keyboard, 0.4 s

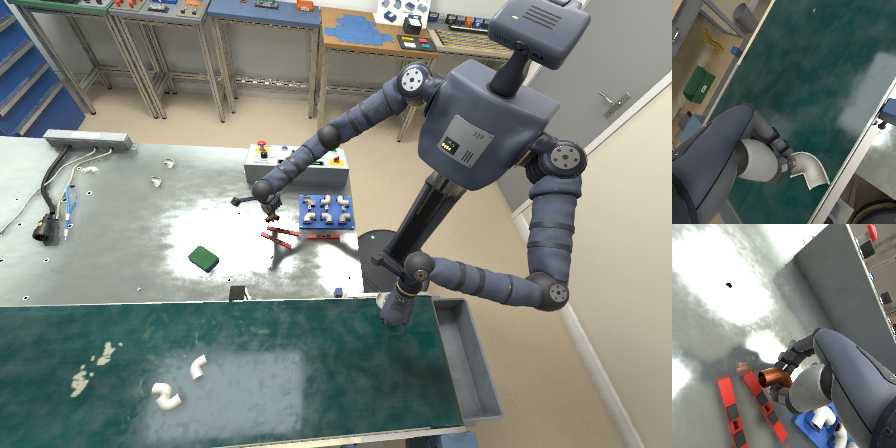R -139 951 652, 24 94 -22, -22 28 93, 17, tips 16 31 124, 23 63 125, 6 62 125, -10 41 60, -21 40 54. L 250 815 247, 10 97 20, 38 -22 90, 0, tips 15 -37 125, 17 -50 125, 7 -44 71, -10 -40 63, -22 -39 57. Base. Camera 1011, 11 83 55, 99 -13 0

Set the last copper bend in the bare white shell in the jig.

R> a40 r17 s10 k15 q29 l1 x15
